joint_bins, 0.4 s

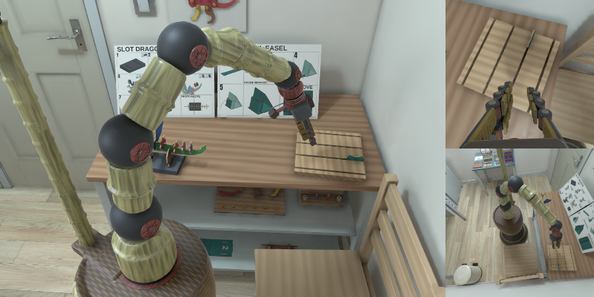R joints 11 6 33 87 -19 36 44, 659 -172 870, 29 -25 -93, -65 -76 0, 28. Torso joints 37. Base. Camera -315 -550 1691, 60 47 -65, 59 -81 -4

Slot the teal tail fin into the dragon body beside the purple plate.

135 160 126 90 100 141 182 54 128 128 128 128
